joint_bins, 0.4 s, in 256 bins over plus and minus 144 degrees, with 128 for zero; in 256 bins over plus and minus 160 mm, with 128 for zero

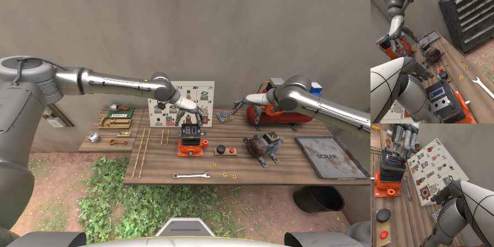R joints 39 73 -43 119 77 -53 5, 596 -295 239, -2 2 -100, 69 72 0, 98, tips 9 -7 134, 25 106 137, 6 109 135, -12 109 131. L joints 82 45 -85 111 99 -39 -11, 552 -20 230, -11 -2 -99, -4 100 -2, 101, tips 9 9 133, 25 -107 137, 7 -111 135, -11 -111 132. Torso joints 781. Base. Head 0 49. Camera 134 -3 717, 66 0 -75, 0 -100 0

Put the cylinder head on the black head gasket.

130 118 125 115 120 129 132 242 128 128 128 128 128 128 128 128 128 128 128 128 128 140 126 137 118 131 141 254 128 128 128 128 127 128 128 128 128 128 128 128 128 128 128 128 128 128
